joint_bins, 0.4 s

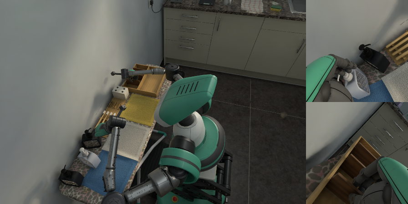R joints 89 56 -76 78 -142 102 -81, 602 -485 820, -4 -13 -99, 11 -99 13, 1, tips 15 38 124, 22 55 126, 3 54 126, -13 53 121, -28 51 109. L joints 108 51 -68 125 70 -98 69, 485 120 992, 0 0 -100, -100 0 0, 96, tips 15 12 123, 21 -106 124, 4 -106 125, -13 -107 122, -28 -104 102. Torso joints 148. Base. Camera 48 550 1903, 23 -61 -76, -95 -30 -5

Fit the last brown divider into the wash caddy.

126 127 127 127 128 126 129 0 129 118 131 129 135 130 128 130 129 128 130 129 127 128 128 128 128 128 128 128 128 128 255 128 128 128 128 128 128 128 128 128 128 128 128 128 128 128 128 128 128 128
